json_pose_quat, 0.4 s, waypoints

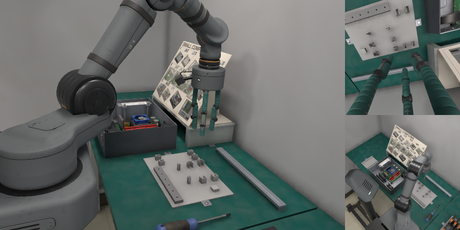R 534 235 130, 0 2 -100, -48 88 1, 50. Base. Camera 103 -518 491, 37 86 -35, 93 -37 5
{"arm": {"position": [0.534, 0.235, 0.130], "rotation": [0.004, -0.247, 0.969, 0.007], "gripper": 0.050}, "base": [0.000, 0.000, 0.000]}

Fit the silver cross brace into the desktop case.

{"arm": {"position": [0.612, 0.135, 0.101], "rotation": [0.001, -0.243, 0.970, 0.005]}}
